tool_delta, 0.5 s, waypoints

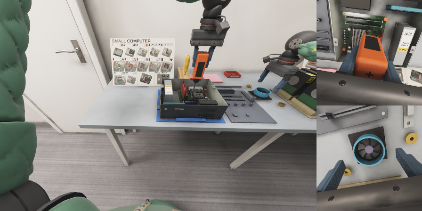R 616 313 522, 0 100 0, 2 0 100, 100. L 179 169 455, 1 100 0, -99 1 15, 42. Base. Camera 394, 0 67 75, 100 1 0

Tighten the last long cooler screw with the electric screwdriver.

R500500500 L500500508500500500490 B500500500
